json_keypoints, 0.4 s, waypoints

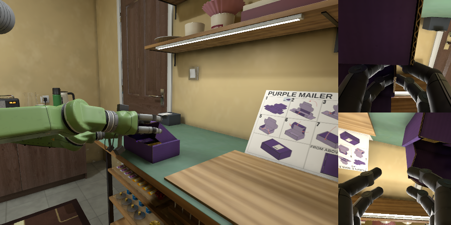R 471 -142 991, 97 9 -23, -14 97 -21, 40, tips 18 -28 146, 18 28 146, -18 28 146, -18 -28 146. L 532 94 944, 100 4 6, -4 100 -2, 0, tips 19 6 145, 18 -6 145, -18 -6 146, -18 6 146. Base. Camera 115 -653 1136, 63 76 -16, 77 -64 1
{"right": {"points": [354.4, -153.0, 1018.6, 474.9, -170.5, 997.2, 466.3, -112.8, 984.6], "thumb": [18.4, -27.7, 146.2], "index": [18.4, 28.0, 146.3], "middle": [-18.4, 28.0, 146.3], "ring": [-18.4, -28.1, 146.0]}, "left": {"points": [412.5, 89.6, 937.2, 531.8, 104.1, 943.8, 532.6, 84.1, 944.2], "thumb": [18.7, 6.3, 145.0], "index": [18.4, -5.8, 145.5], "middle": [-18.4, -6.0, 145.9], "ring": [-18.4, 5.9, 146.0]}, "base": [0.0, 0.0, 0.000]}

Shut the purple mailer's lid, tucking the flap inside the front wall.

{"right": {"points": [365.0, -149.0, 1078.2, 477.1, -161.2, 1027.2, 456.4, -109.6, 1004.7], "thumb": [18.4, -28.5, 145.9], "index": [18.4, 28.2, 145.9], "middle": [-18.4, 27.7, 146.0], "ring": [-18.4, -28.0, 146.0]}, "left": {"points": [412.8, 89.6, 936.8, 532.1, 104.3, 943.1, 532.9, 84.3, 943.6], "thumb": [19.3, -20.8, 127.0], "index": [17.4, 32.3, 117.4], "middle": [-19.4, 35.7, 112.1], "ring": [-19.4, -33.4, 116.8]}, "base": [-0.1, 0.0, 0.000]}
